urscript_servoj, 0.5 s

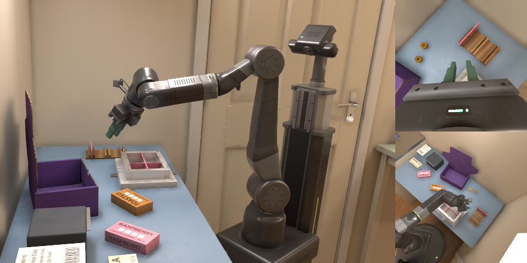R joints 33 15 85 -26 55 50, 415 -395 116, 17 -54 -83, -95 -30 0, 24. Torso joints 220. Base. Camera 1125 685 487, -69 -67 -26, -71 70 7
servoj([0.5742, 0.2671, 1.4905, -0.4556, 0.9521, 0.8808])
rq_move(199)
set_torso([0.220])
set_base([0.000, 0.000, 0.0000])

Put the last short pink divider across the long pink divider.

servoj([0.6474, 0.4967, 1.1990, -0.5516, 1.2156, 1.2419])
set_base([0.000, 0.000, -0.0001])
